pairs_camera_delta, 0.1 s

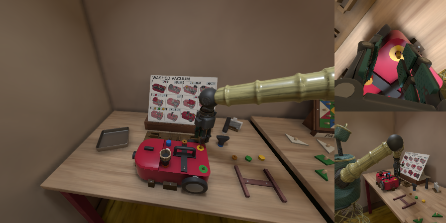R 183 138 634, 1 85 53, 36 49 -79, 38. Base. Camera 624, 0 -85 -52

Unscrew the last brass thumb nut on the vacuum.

position x=-33 y=-1 z=-2 rotation rx=+0.0 ry=+13.8 rz=+8.8 | base forward=+0 left=+0 turn_left=+0.0
